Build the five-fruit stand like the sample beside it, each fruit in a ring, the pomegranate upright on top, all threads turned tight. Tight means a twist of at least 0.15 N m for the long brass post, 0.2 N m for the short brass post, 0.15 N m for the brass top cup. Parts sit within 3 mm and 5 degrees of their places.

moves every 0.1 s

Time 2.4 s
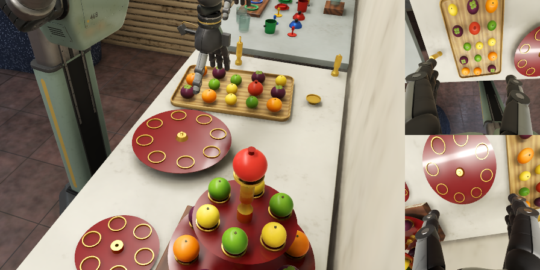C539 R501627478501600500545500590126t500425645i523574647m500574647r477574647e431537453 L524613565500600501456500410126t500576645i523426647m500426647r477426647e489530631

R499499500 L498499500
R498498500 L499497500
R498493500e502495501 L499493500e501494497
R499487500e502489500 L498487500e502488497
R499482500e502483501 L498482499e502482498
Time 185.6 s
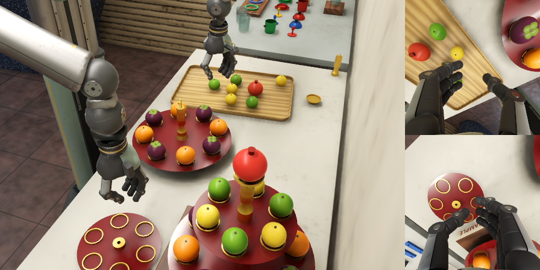C539 R451663397503600502573496568013t500484645i523515646m500515646r477515646e386552409 L508659534500600500415500447038t500529645i523474647m500473647r477473646e533546590

R490531475499502502500t500488500i500512500m500512500r500512500
R490534474499502502500t500488500i500512500m500512500r500512500
R491532477499502501500t500491500
R492524483
R494514490
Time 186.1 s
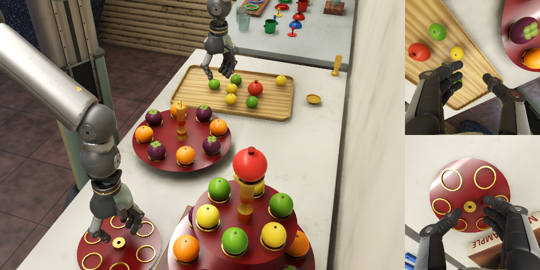C539 R447679384500600501575499566041t500470645i523529647m500529646r477529647e393563413 L509659533500600500415500447038t500529645i523474647m500473647r477473646e533546590

R497507496499500500500
R498503499
hold
hold
R499503500501500498500
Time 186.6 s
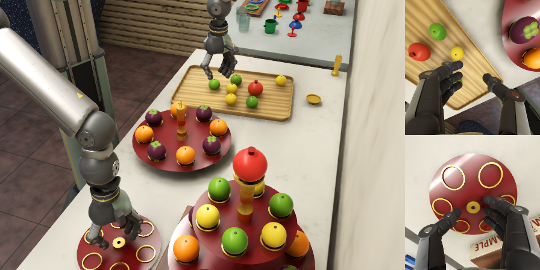C539 R446681383500600500575500566043t500469645i523529647m500530646r477529647e394565414 L508659534500600500415500447038t500529645i523474647m500473647r477473646e533546590

R499508500502501497500
R498510500
R499509501
R500506501
hold
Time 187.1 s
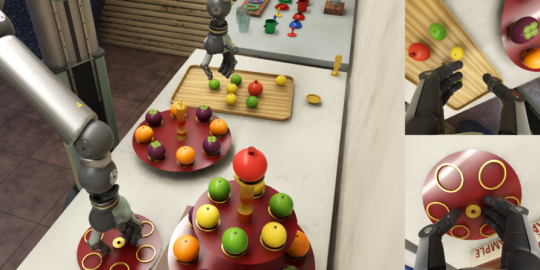C539 R446686382503600502576496565043t500469645i523529647m500530646r477529647e394568415 L508659533500600500415500447038t500529645i523474647m500473647r477473646e533546590

hold
hold
R498500501
R498502501
R499504501
R499505501
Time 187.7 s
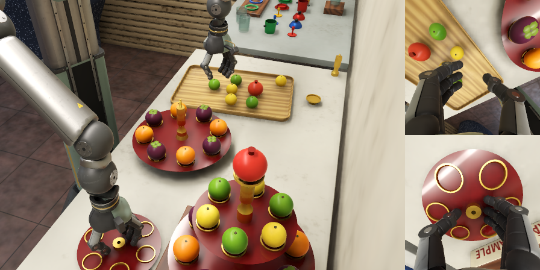C539 R446687382503600502576497565043t500469645i523529647m500530646r477529647e395569415 L508658534500600500415500447038t500529645i523474647m500473647r477473646e533546590

Rt500503500i500497500m500497500r500497500
Rt500506500i500493500m500494500r500493500
Rt500510501i500490500m500490500r500490500
Rt500511501i500488500m500489500r500488500
Rt500511500i500488500m500501500r500488500
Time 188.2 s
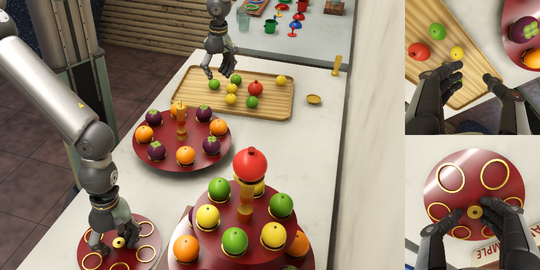C539 R446687382502600501576498565034t500473645i523521647m500525647r477521647e395569416 L508659534500600500415500447038t500529645i523474647m500473647r477473646e533546590

R501504503t500512500i500493500r500493500
Rt500512500i500495500r500495500
R500504503t500502499i500499499m500496499r500499499
Rt500506497i500497499m500492499r500497499
Rt500510495i500494498m500489498r500494498
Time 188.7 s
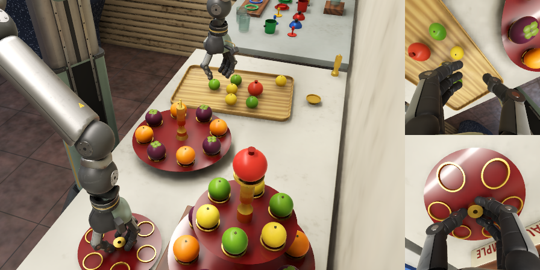C539 R446687382502600501576498565027t500481645i523513646m500526647r477513646e395569416 L508659534500600500415500447038t500529645i523474647m500473647r477473646e533546590

Rt500513494i500494497m500489497r500494497
Rt500513495i500494498m500489498r500494498
hold
Rm500488498
Rt500511496
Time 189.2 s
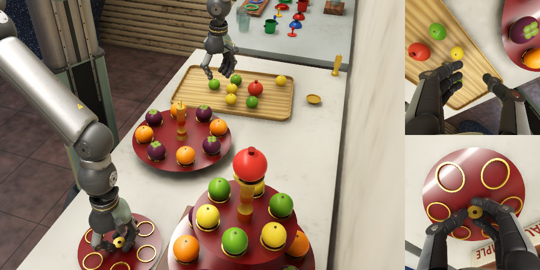C539 R446687382503600502576497565023t500484643i523506644m500525646r477506644e395569416 L508659534500600500415500447038t500529645i523474647m500473647r477473646e533546590

R499498501i500499500m500487497r500499500
R499497502
R499495502
R499493502
R499491502
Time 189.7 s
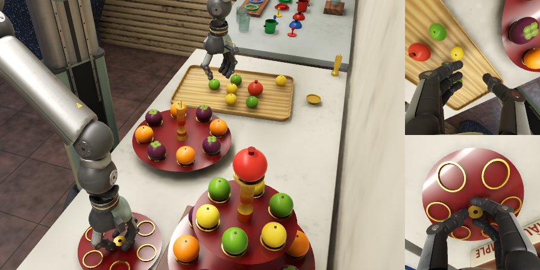C539 R446686382503600502576496565023t500485643i523505644m500525647r477505644e394568415 L509659533500600500415500447038t500529645i523474647m500473647r477473646e533546590

R499491502i500499500m500484496r500499500
R500492501
R500495500
R499497500
hold
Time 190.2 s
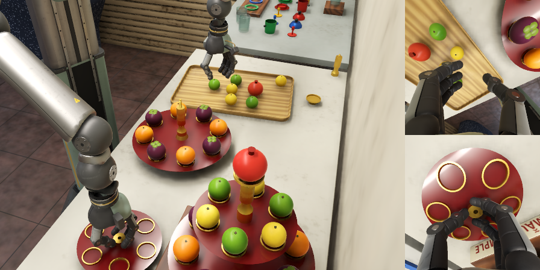C539 R446683382503600502576497565023t500485643i523504644m500525648r477504644e393566414 L509659533500600500415500447038t500529645i523474647m500473647r477473646e533546590

hold
R499493501
R499487502
R500479504
R502472508500498500500
